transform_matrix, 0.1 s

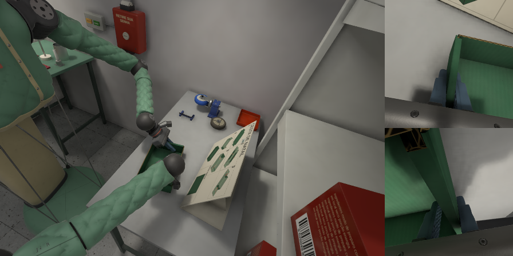R 661 -46 25, -54 -2 -84, 4 -100 0, 27. L 715 177 24, 70 4 -71, 4 -100 -2, 9. Base. Camera 853 -425 774, -7 72 -69, 96 23 14
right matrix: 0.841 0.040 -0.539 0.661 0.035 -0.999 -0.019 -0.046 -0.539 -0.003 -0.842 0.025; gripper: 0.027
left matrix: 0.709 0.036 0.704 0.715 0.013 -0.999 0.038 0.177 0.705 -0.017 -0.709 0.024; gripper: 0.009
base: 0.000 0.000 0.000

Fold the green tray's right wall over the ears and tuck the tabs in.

right matrix: 0.842 0.035 -0.538 0.661 0.027 -0.999 -0.022 -0.053 -0.539 0.004 -0.842 0.026; gripper: 0.008
left matrix: 0.694 0.036 0.719 0.715 0.005 -0.999 0.045 0.178 0.720 -0.027 -0.693 0.016; gripper: 0.006
